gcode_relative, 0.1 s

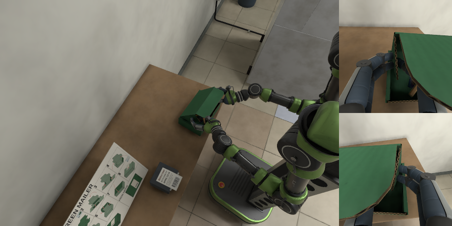R 490 -98 930, 91 10 -40, 11 -99 0, 0, tips 0 -7 142, 12 13 145, -12 8 144. L 486 98 931, 91 -5 -40, -5 -100 0, 0, tips 0 7 142, 12 -11 145, -12 -9 145. Base. Camera 254 632 2043, 29 -38 -88, -81 -58 -1

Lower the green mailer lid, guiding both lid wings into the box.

T1 G91 G1 X-1.7 Y-1.2 Z-4.7 A0.3 B-0.8 C0.1 S0.0
T2 G91 G1 X-1.5 Y0.6 Z-4.1 A-0.1 B-0.8 C-0.2 S0.0
